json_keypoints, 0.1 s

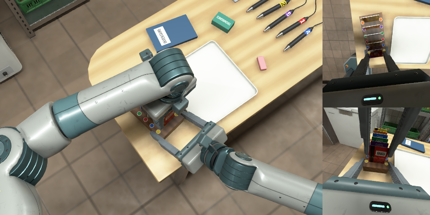R 661 166 25, 49 69 -53, 82 -58 0, 88. L 661 167 91, -1 0 -100, 81 -58 -1, 53. Camera 369 138 936, 35 5 -94, 17 -99 0
{"right": {"points": [602.3, 82.5, 88.2, 617.3, 196.9, 25.0, 705.4, 134.5, 25.1]}, "left": {"points": [661.8, 166.4, 210.9, 690.9, 145.2, 90.7, 631.3, 187.8, 91.1]}}

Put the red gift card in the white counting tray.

{"right": {"points": [602.3, 82.6, 88.1, 619.2, 195.7, 24.6, 704.0, 135.3, 25.0]}, "left": {"points": [662.1, 165.7, 227.8, 689.7, 145.8, 107.6, 633.3, 186.1, 108.0]}}
